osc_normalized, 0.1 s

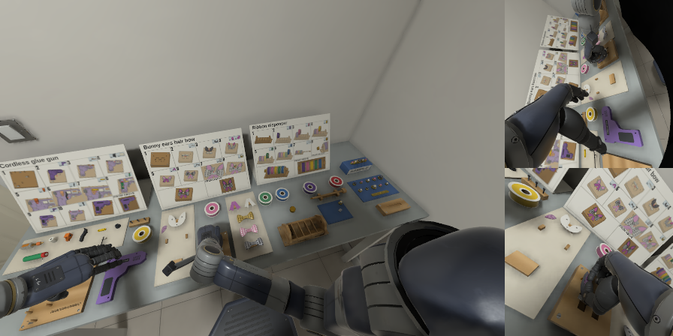R 375 80 24, 7 1 -100, 100 6 7, 0, tips 17 39 106, 19 55 107, 6 43 74, -10 40 66, -21 39 59. L 310 354 179, 27 17 -95, -43 90 4, 96, tips 15 12 123, 21 -106 124, 4 -106 125, -13 -107 122, -28 -104 102. Base. Camera 108 -20 688, 66 -18 -73, -26 -96 0

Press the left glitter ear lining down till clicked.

[0.000, 0.002, 0.013, 0.000, 0.000, 0.000, 1.00, 0.000, 0.000, 0.000, 0.000, 0.000, 0.000, 0.000, 0.000, 0.000, 0.000, 0.000, 0.000, 0.000, 0.000, 0.000, 0.000, 0.000, 0.000, 0.000, 0.000, 0.000, -1.00, 0.000, 0.000, 0.000, 0.000, 0.000, 0.000, 0.000, 0.000, 0.000, 0.000, 0.000, 0.000, 0.000, 0.000, 0.000, 0.000, 0.000, 0.000]
